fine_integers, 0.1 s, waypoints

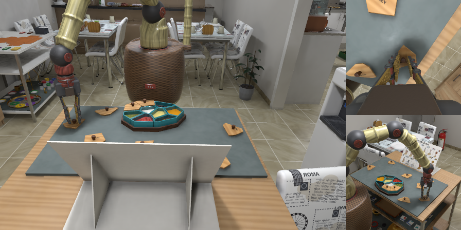R 583 -283 47, 0 0 -100, 56 -83 0, 24. Base. Camera 1496 195 599, -87 -4 -48, -7 100 3
58292,-28292,4678,-30048,-9134,46,2363,0,0,0

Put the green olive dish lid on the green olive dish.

58292,-28292,4278,-30105,-9007,67,0,68,-13,0
